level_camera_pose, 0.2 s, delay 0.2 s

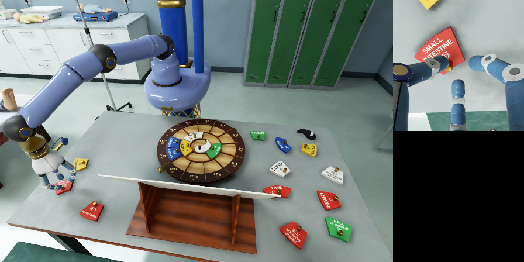R -508 605 445, 2 100 2, 75 0 -66, 30, tips 0 -23 147, 20 12 146, -20 11 147. Base. Camera 659, -2 65 76, 100 3 0
R373651361502600502575500434030t500500500i500500500m500500500 B500500500

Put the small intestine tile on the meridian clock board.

R369652359501600501574500433031
